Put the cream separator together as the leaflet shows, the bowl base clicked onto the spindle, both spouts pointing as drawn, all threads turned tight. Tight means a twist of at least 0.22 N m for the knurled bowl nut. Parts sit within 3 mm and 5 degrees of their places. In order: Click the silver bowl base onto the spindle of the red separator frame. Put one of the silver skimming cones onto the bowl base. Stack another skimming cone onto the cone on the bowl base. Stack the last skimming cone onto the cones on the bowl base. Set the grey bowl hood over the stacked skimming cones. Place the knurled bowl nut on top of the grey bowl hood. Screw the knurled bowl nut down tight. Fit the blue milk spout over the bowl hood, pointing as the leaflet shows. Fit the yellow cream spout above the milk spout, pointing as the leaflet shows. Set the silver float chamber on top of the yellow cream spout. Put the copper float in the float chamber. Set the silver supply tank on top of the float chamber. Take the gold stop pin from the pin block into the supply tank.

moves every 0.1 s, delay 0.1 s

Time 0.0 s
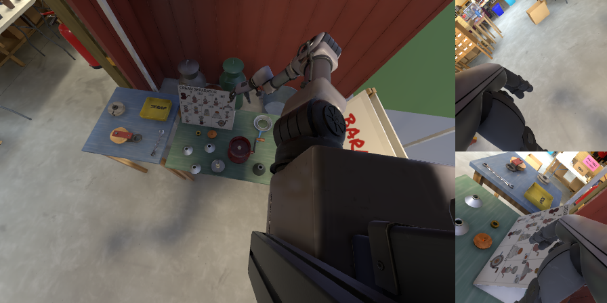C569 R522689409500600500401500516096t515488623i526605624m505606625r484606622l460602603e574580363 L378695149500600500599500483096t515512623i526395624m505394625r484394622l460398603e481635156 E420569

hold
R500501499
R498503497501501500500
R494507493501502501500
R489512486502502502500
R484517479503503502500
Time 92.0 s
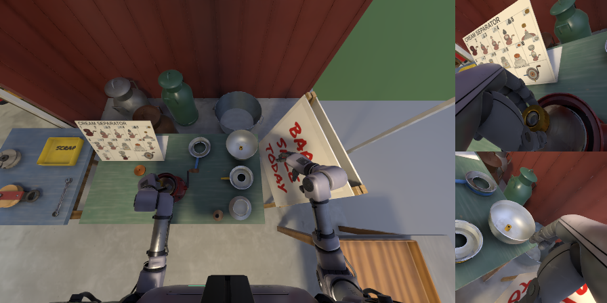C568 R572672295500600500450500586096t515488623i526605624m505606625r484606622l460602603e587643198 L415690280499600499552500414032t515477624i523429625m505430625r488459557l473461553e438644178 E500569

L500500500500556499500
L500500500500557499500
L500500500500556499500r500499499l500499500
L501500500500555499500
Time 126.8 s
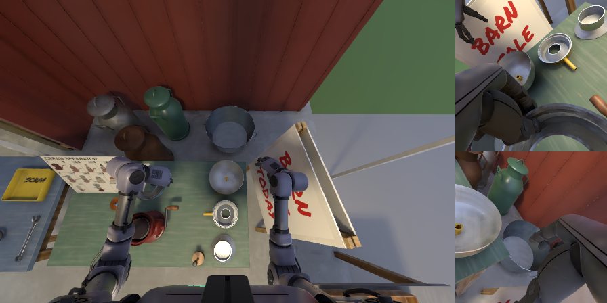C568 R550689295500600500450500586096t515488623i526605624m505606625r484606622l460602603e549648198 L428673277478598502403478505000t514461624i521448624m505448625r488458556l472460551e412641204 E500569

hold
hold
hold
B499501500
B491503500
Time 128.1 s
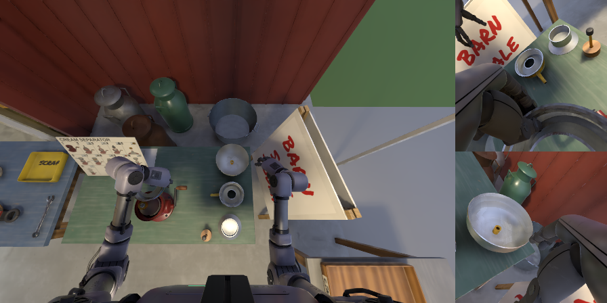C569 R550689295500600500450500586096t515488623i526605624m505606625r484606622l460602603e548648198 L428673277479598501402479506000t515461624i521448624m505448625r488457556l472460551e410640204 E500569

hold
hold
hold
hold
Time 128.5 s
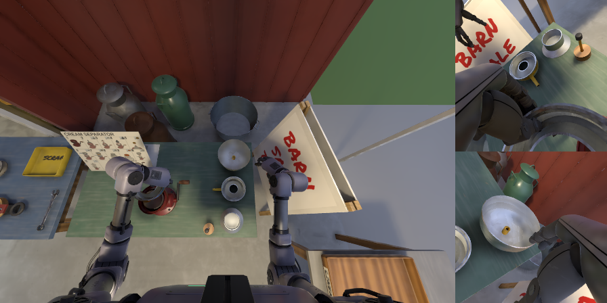C568 R550689295500600500450500586096t515488623i526605624m505606625r484606622l460602603e548648198 L428673277479598502402479506000t515461624i521448624m505448625r488457556l472460551e410640204 E500569

hold
hold
hold
L496497492500506500500
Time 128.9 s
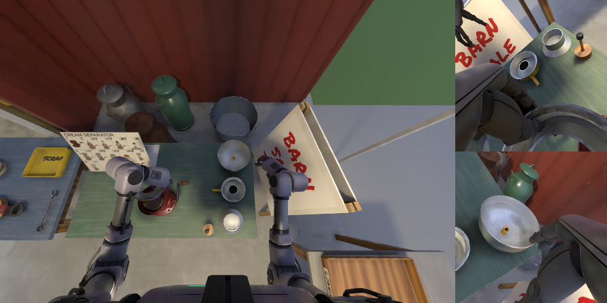C568 R550689295500600500450500586096t515488623i526605624m505606625r484606622l460602603e548648198 L428673277479598501402479506000t515461624i521448624m505448625r488457556l472460551e410641204 E500569

L492497483500513500500
L488505475500516501500
L486515471500516501500
L485523468499516500500
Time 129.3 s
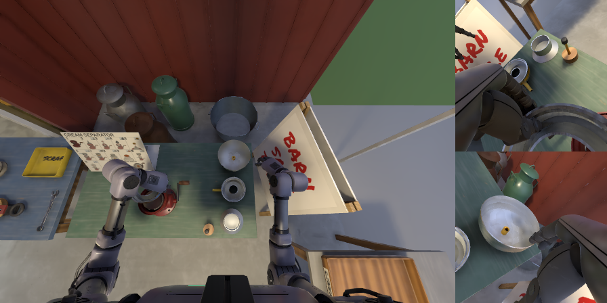C568 R550689295500600500450500586096t515488623i526605624m505606625r484606622l460602603e549648198 L426674271479598505404479520000t515460624i521448624m505448625r488457556l472460551e404637200 E500569

L484527468499515500500
L485530470500515500500
L488533474500516500500i499517491m500521486
L490537480500516501500
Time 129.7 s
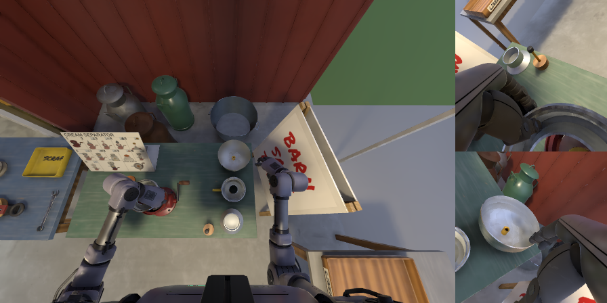C568 R550689295500600500450500586096t515488623i526605624m505606625r484606622l460602603e548648198 L420685259481598509411479541000t515460624i521448624m505448625r488457556l472460551e399632188 E500569

L494536487500514501500
L498524492500509501500
L499509497500504501500
hold
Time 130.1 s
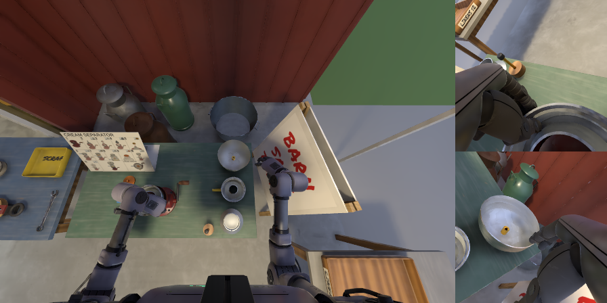C568 R550689295500600500450500586096t515488623i526605624m505606625r484606622l460602603e548648198 L417698252484598512420480557000t515461624i521447624m505448625r488457556l472460551e407636185 E500569

hold
hold
hold
L501499501
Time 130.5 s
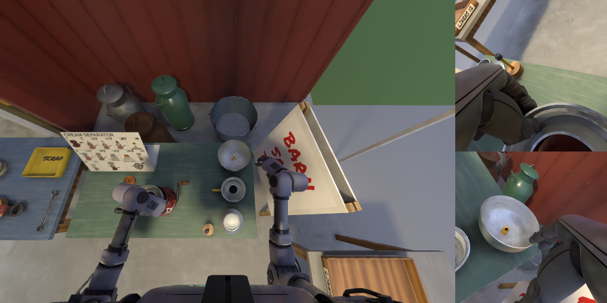C568 R550689295500600500450500586096t515488623i526605624m505606625r484606622l460602603e548648198 L417699252483598512421479558000t515460624i521447624m505448625r488457556l472460551e408637185 E500569

hold
hold
L500499500
hold
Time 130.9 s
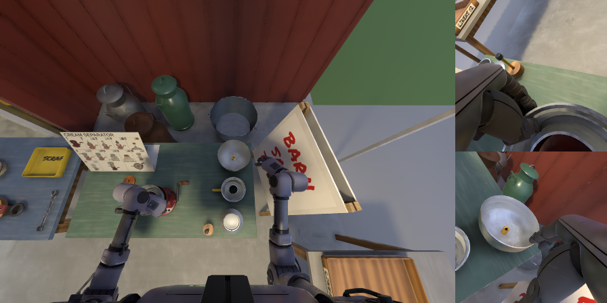C568 R550689295500600500450500586096t515488623i526605624m505606625r484606622l460602603e548648198 L417698252483598512421479558000t515460624i521447624m505448625r488457556l472460551e408637185 E500569

hold
L499503500501502501500
L498507500501504501500
L498511500500504501500
L499510500
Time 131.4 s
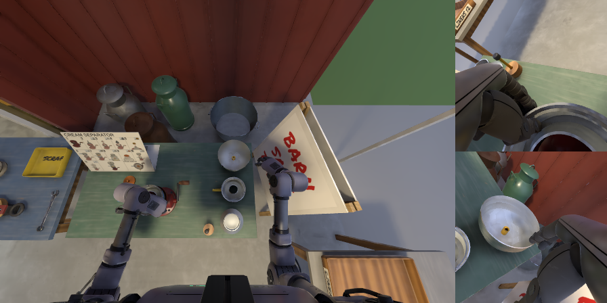C568 R550689295500600500450500586096t515488623i526605624m505606625r484606622l460602603e548648198 L417700252483598513423479560000t515460624i521447624m505448625r488457556l472460551e410638185 E500569

L500507500
hold
L500500500
hold
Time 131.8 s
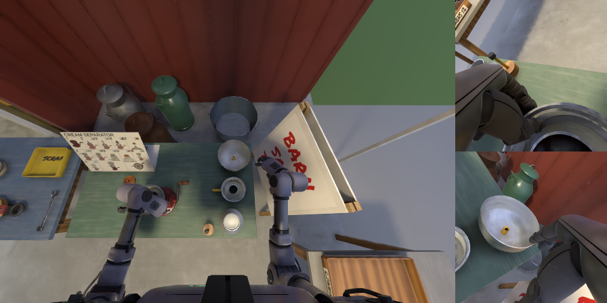C568 R550689295500600500450500586096t515488623i526605624m505606625r484606622l460602603e548648198 L416703252483598513424479561000t515461624i521447624m505448625r488457556l472460551e412639186 E500569

L500501500500500500500t505470485i499513494m500517489
Lt501489496i500504498m500506497
Lt500501500i500499500m500499500
hold
Li500499500m500499500
Lt500500499m500499500
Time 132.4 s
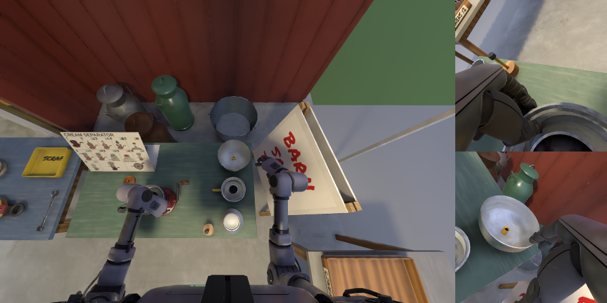C568 R550689295500600500450500586096t515488623i526605624m505606625r484606622l460602603e548648198 L416703252483598513424479561001t515463624i521446625m505447625r488457556l472460551e412639186 E500569

L500500500t500502500i500497500m500497500
Lt500505500i501493500m500491500r500501503l500501502
Lt500506500i501492500r500501505l501502505
Lt500504500i500495500m500495500r500501505l501503506
Lt500504501i500499501m500499501r500501506l500502506
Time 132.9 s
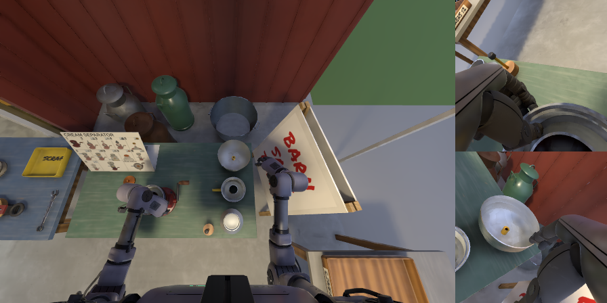C568 R550689295500600500450500586096t515488623i526605624m505606625r484606622l460602603e548648198 L417703252483598513424479561012t515466624i522438624m505439625r488458559l473461554e412639186 E500569

Lr500501505
Lr500501504
Lt500504501l500500501
Lr500501501
R500497501 Lt500505501
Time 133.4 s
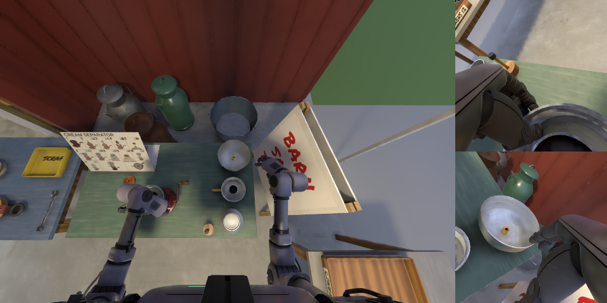C568 R550689295500600500450500586096t515488623i526605624m505606625r484606622l460602603e548648198 L417703252483598513424479561012t515466624i522439625m505439626r489459565l473463559e412639186 E500569

R500483508 L500498499
R500466516 L502495499
R499457520 L502484500t500504501
R499456520 L501474500t500501500
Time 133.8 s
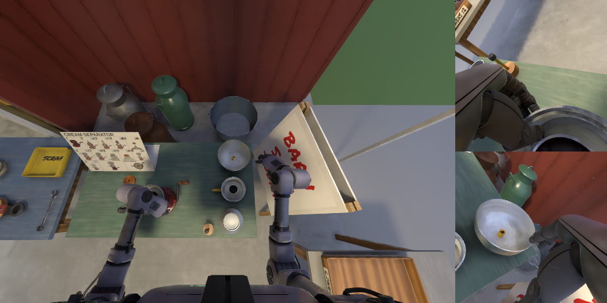C568 R550682298500600500450500587096t515488623i526605624m505606625r484606622l460602603e548648202 L417702252483598513424479561016t515470625i522439625m505439626r489460566l473463559e412639185 E500569

R499456519 L499468499t500498500
R500457519 L499470500
R501457520 L500480500t500497500
R500456520
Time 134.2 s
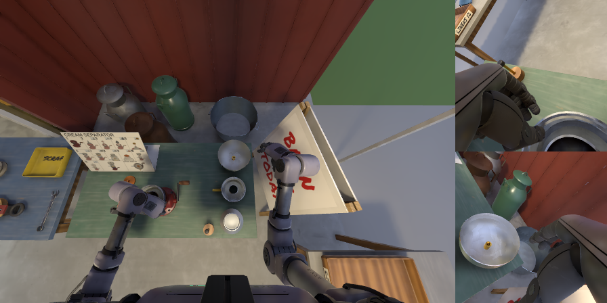C568 R550664306500600500450500587096t515488623i526605624m505606625r484606622l460602603e546647215 L417690252483598513424478561016t515469625i522439625m505439626r489460566l473463559e404634184 E500569

R500457519
R500460518
R500474512
R500489505
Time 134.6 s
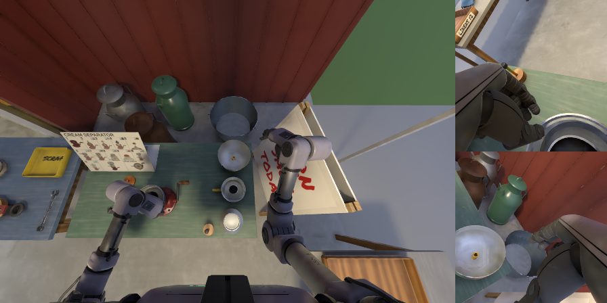C568 R550647314500600500450500586096t515488623i526605624m505606625r484606622l460602603e546644232 L417688252483598513424479561014t515468625i522439625m505439626r489460566l473463559e401633184 E500569

hold
hold
hold
hold
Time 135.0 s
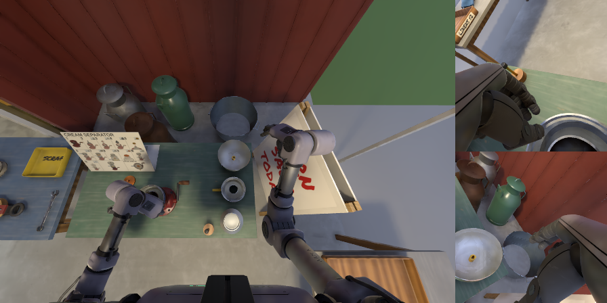C568 R550644315500600500450500586096t515488623i526605624m505606625r484606622l460602603e546643234 L417688252483598513424479561014t515468625i522439625m505439626r489460566l473463559e401633184 E500569

B500497496
B498490485
B495480470
B492470454
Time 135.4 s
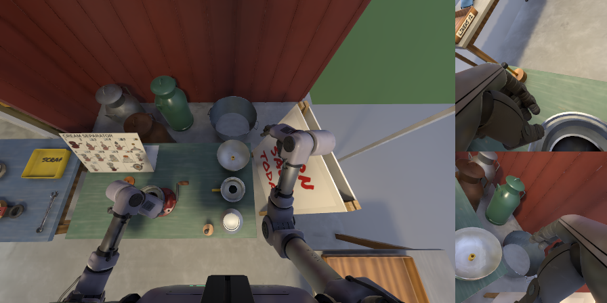C568 R549644315500600500450500586096t515488623i526605624m505606625r484606622l460602603e546643234 L417688252483598513424479561014t515468625i522439625m505439626r489460566l473463559e402633184 E500569

B490462441
B488456432
B486452427
B486452427
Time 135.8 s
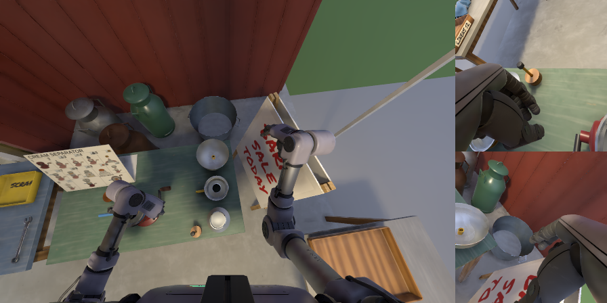C568 R549644315500600500450500586096t515488623i526605624m505606625r484606622l460602603e546643234 L417688252483598513424479561014t515468625i522439625m505439626r489460566l473463559e402633184 E500569

L500500499 B486455430
B488460438
B491467450
B494477464
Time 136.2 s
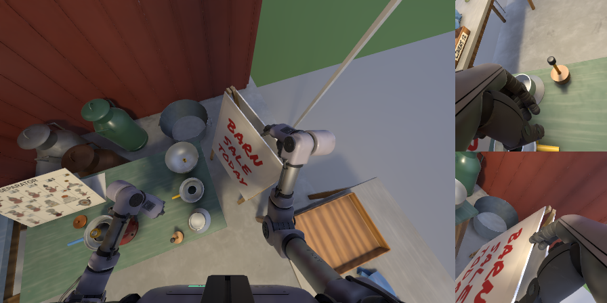C568 R550644315500600500450500586096t515488623i526605624m505606625r484606622l460602603e546643234 L417688252483598513424479561014t515468625i522439625m505439626r489460566l473463559e402633184 E500569

B497489482
R497501500
hold
hold
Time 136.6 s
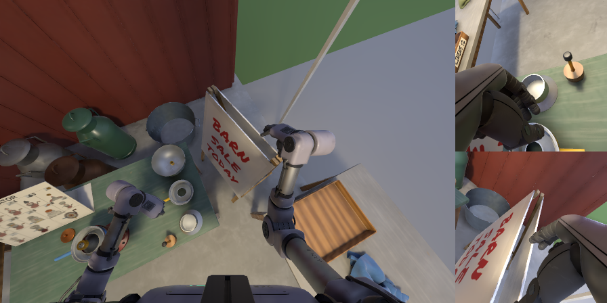C568 R550644315500600500450500586096t515488623i526605624m505606625r484606622l460602603e546643234 L417688252483598513424479561014t515468625i522439625m505439626r489460566l473463559e402633184 E500569

hold
L501498501500499500500
L503489510500493500500
L507483521500487500500
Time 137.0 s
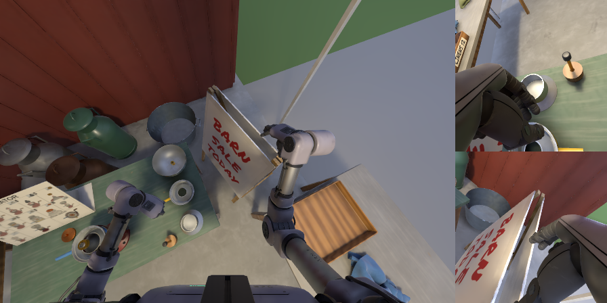C568 R550644315500600500450500586096t515488623i526605624m505606625r484606622l460602603e546643234 L417688252483598513423479561014t515468625i522439625m505439626r489460566l473463559e401633184 E500569

L513491530500483500500
L520506533500483499500
L527520529500483499500
L530528525500483500500
